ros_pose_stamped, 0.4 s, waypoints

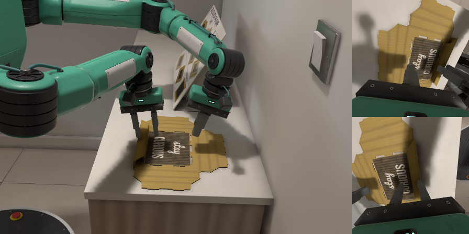R 525 143 851, 14 4 -99, -93 -35 -15, 38. L 653 187 860, -28 -10 -96, -90 -33 29, 0. Base. Camera 906 -692 1389, -30 83 -47, 93 35 3
right_pose: {position: {x: 0.5247, y: 0.1434, z: 0.8505}, orientation: {x: -0.819, y: 0.569, z: -0.047, w: 0.056}}
right_gripper: {position: 0.0382}
left_pose: {position: {x: 0.6528, y: 0.1867, z: 0.8604}, orientation: {x: 0.811, y: -0.566, z: -0.087, w: 0.121}}
left_gripper: {position: 0.0000}
base: {forward: 0.0000, left: 0.0000, turn_left: 0.000}

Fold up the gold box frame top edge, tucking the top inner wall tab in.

right_pose: {position: {x: 0.5462, y: 0.1488, z: 0.8515}, orientation: {x: -0.805, y: 0.562, z: -0.115, w: 0.152}}
left_pose: {position: {x: 0.7113, y: 0.2071, z: 0.8515}, orientation: {x: 0.819, y: -0.571, z: -0.032, w: 0.043}}
base: {forward: -0.0001, left: -0.0001, turn_left: 0.000}
